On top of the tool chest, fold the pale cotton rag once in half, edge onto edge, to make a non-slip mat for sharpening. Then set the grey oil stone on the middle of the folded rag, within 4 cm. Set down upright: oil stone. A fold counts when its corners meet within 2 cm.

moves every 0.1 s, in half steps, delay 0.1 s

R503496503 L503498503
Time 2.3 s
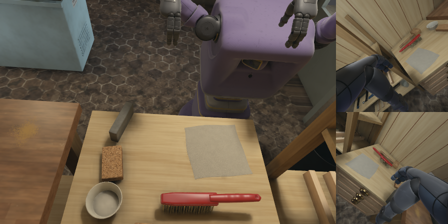C553 R516601401499600500498500400083t517489604i526592607m507592607e494595486 L601592392500600501502499600083t517511604i526408607m507408607e673574421

R501498502
R496498501499502498500
R487500500498504494500
R477500501496506493500
R467504498495508491500
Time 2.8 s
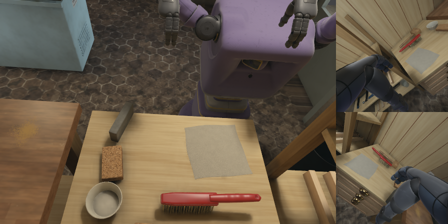C553 R515601401502600499496499400083t517489604i526592607m507592607e493596486 L601593392500600501502499600083t517511604i526408607m507408607e673574421

R461508496494510487500
R452512492495512484500
R447518489495512481500
R445526486495514478500
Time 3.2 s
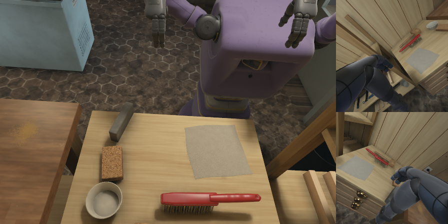C553 R506604400511599495489496401083t517489604i526592607m507592607e489603486 L601593392500600501502499600083t517511604i526408607m507408607e673574421

R444534481497514477500
R443542474498514476500e473560473
R447552466500514474500e474566465
R455560457501512476500e477566456
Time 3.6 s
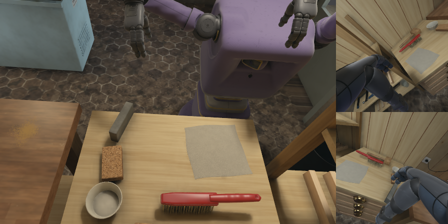C553 R493611395528595490477496403083t517489604i526592607m507592607e484615482 L601592392500600501502499600083t517511604i526408607m507408607e673574421

R465566448504510476500e482564450
R479570440505510478500e485564437
R492572429508508481500
R508570421510504484500
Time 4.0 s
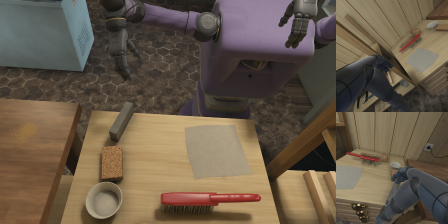C553 R484626383545588489469504405083t517489604i526592607m507592607e480629472 L601593392500600501502499600083t517511604i526408607m507408607e674574421

R524570416513502487500e504544409
R539560412512500493500e513528405
R552548409512498498500e521518403
R562542408513496503500e530512404
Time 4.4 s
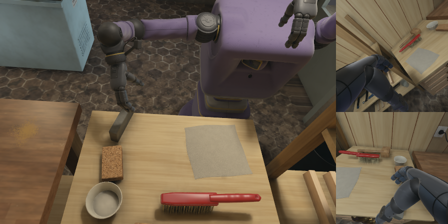C553 R488642364554584496468516406083t517489604i526592607m507592607e481638453 L601593392500600501502499600083t517511604i526408607m507408607e674574421

R569532410512496508500e536496401
R574518417510498515500e541482405
R576506422509498521500e549476411
R579498433511500522500e554468417
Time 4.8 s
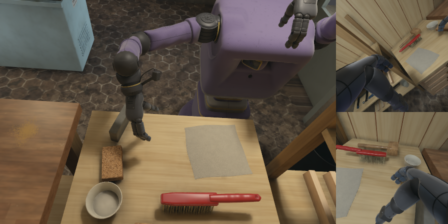C553 R502650344550586505470523408083t517489604i526592607m507592607e488638432 L601593392500600501502499600083t517511604i526408607m507408607e673574421

R583494440509504524500e556462429
R578488447506508523500e558458435
R574480455505510525500e561458442
R572478462502512524500e562458449
